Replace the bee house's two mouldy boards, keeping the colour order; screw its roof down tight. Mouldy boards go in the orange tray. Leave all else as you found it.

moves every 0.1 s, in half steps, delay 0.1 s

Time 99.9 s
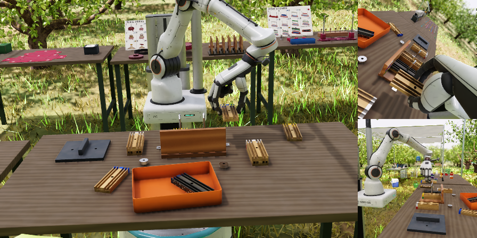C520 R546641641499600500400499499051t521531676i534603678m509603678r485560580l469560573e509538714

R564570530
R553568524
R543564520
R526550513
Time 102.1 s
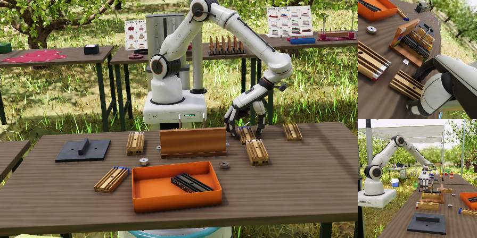C520 R562665648500600500400500499079t521517676i534615678m508621677r486558589l469556582e525549708

R496472501r500500503
R487474506r500500503
R470474511t500503500i500497500m500497500r500499503
R445466514t500505500i500495500m500495500
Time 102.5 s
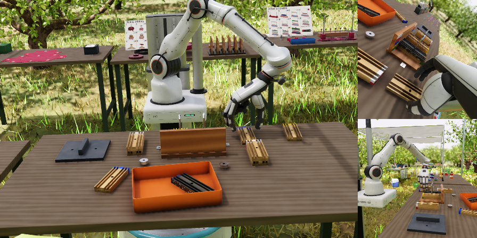C520 R560660649500600500400500499076t521517676i534615678m509615678r486558593l470556584e522546710

R422456514i500495500m500495500
R411452508t500504500i500496500m500495500
R409452496t500502500i500499500m500499500
R408450479t500509499i499495499m500496499r500501497l500500498
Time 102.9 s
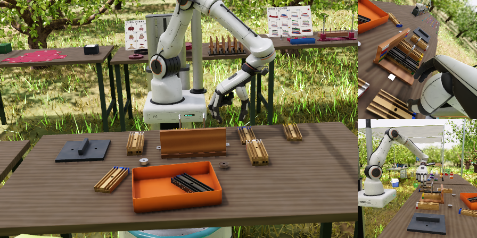C520 R543650651501600500400501499065t521523676i534609678m509609678r486557594l470556584e510537717

R413452464t500499500i500499500m500499500r500501500l500500501
R420454447t500507500i500496500m500495499r500500498l500500499
R433458435t500498500i500502500m500501500r500500502l500500501
R449468432t500499500i500501500
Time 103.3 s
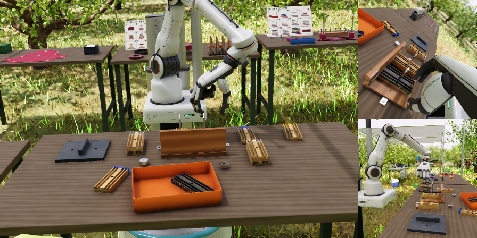C520 R526640641501600500400501499058t521527676i534606678m509606677r486557593l470556584e499533720

R464482439r500500501
R481496460
R491508482
R497530495
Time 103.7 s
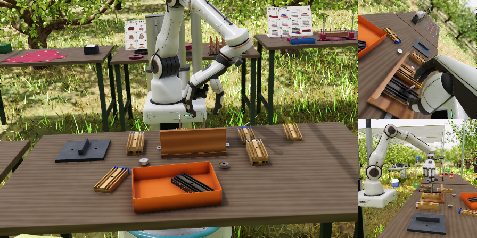C520 R519637630500600501400500499062t521525676i534608678m509608678r486557594l469556584e498534715

R498550500
R500562502
R500564502
R498556502
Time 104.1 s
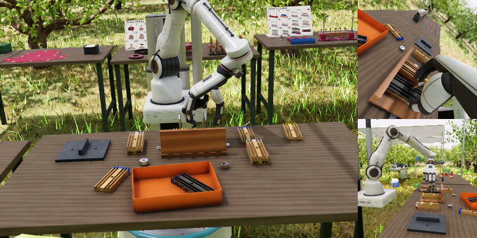C520 R519649630500600500400500499062t521525676i534608678m509608678r486557594l469556584e501536712

R498544502
R496528501
R496516501t500503500i500498500m500498500
R498508502t500505500i500496500m500496500
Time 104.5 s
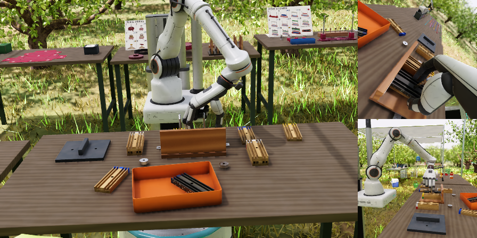C520 R519658630500600500400500499062t521525676i534608678m509608678r486557594l469556584e503539708

Ri500496500m500496500
Rt500504500i500496500m500496500
Rt500503500i500501500m500501500
Rt500503500
Rt500506499i500496499m500496499r500500499l501500499
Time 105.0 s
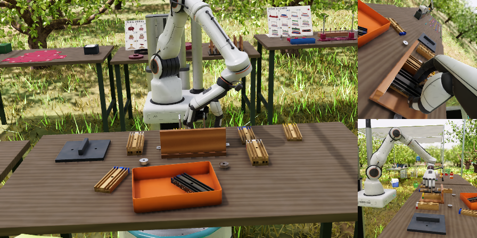C520 R519659630500600500400500499055t521530676i534606678m509606678r486557594l469556584e504539708

Rt501513497i499490498m499491498r500500496l501501496
Rt502520496i499487498m499488497
Rr500500496l501501496
Rt501520496i499488498m500489497r500500496l501501497
Rr500500496l501501497
